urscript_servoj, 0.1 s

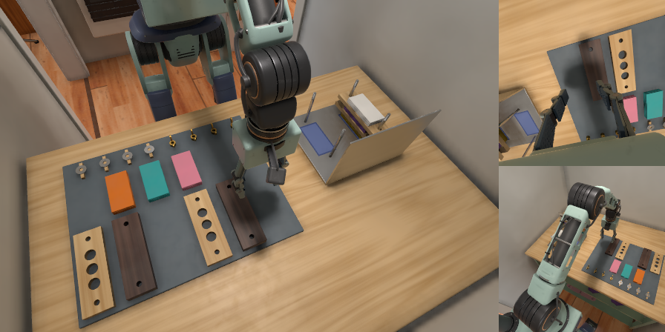R joints 3 52 3 77 -3 51 1, 629 -14 103, 0 0 -100, -1 -100 0, 67. Torso joints 410. Base. Camera 862 -169 605, -47 26 -84, 41 91 5
servoj([0.0589, 0.9145, 0.0543, 1.3415, -0.0498, 0.8865, 0.0168])
rq_move(131)
set_torso([0.410])
set_base([0.000, 0.000, 0.0000])

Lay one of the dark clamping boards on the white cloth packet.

servoj([0.1116, 0.9731, 0.0515, 1.2836, -0.0534, 0.8806, -0.0370])
